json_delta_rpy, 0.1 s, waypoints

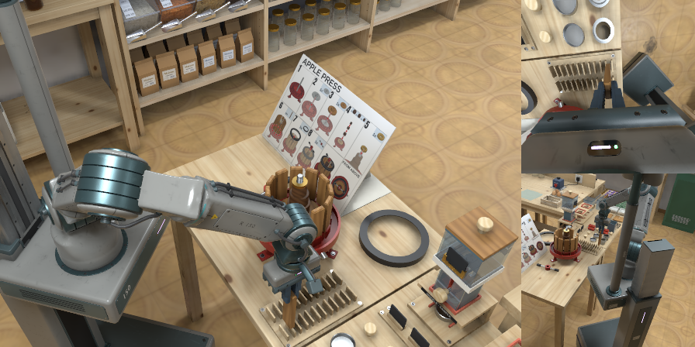R 535 -12 944, 0 0 -100, -69 -72 0, 11. Base. Camera 647 -653 1936, -19 69 -70, 97 26 0

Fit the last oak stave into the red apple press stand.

{"arm": {"position": {"x": -2.6, "y": 22.8, "z": 36.8}, "rotation": {"roll": 0.0, "pitch": 0.1, "yaw": -10.4}, "grip": 0.00}, "base": {"forward": 0.1, "left": 0.0, "turn_left": -0.1}}
